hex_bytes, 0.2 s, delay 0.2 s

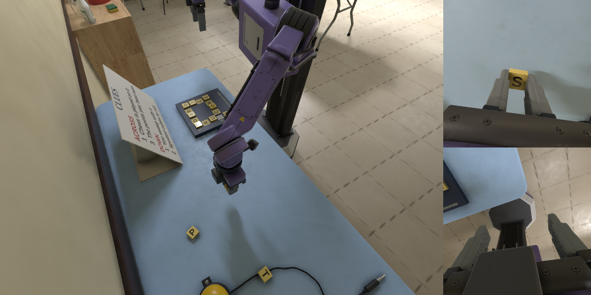R -122 427 1019, 0 100 0, -34 0 94, 94. L -6 595 298, 0 100 0, 49 0 -87, 27. Base. Camera 673, -4 80 60, 100 5 0

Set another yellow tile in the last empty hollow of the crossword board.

8008008008008008000006DD625829807800CADFFF800800800
